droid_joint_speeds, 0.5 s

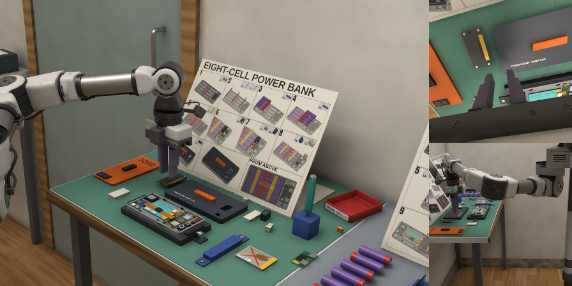R joints -71 98 78 109 78 99 126, 682 129 912, -1 -1 -100, 26 -97 1, 23. Torso joints 539. Base. Camera 132 -912 1466, 51 77 -38, 84 -53 3

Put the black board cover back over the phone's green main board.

[0.02, -0.07, 0.10, -0.22, 0.12, -0.05, 0.22, 0.79, 0.000, 0.000, 0.000, 0.000]
